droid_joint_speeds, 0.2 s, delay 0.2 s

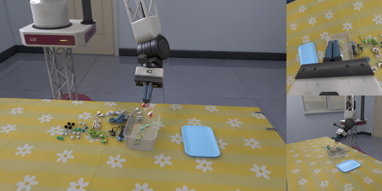R joints -50 17 60 78 81 -40 147, 641 549 171, 75 -10 -65, -13 -99 0, 1. Camera 1315 558 558, -87 -3 -49, -4 100 2

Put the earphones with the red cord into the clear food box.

[0.04, 0.22, 0.01, -0.13, 0.05, 0.23, 0.01, 1.00]
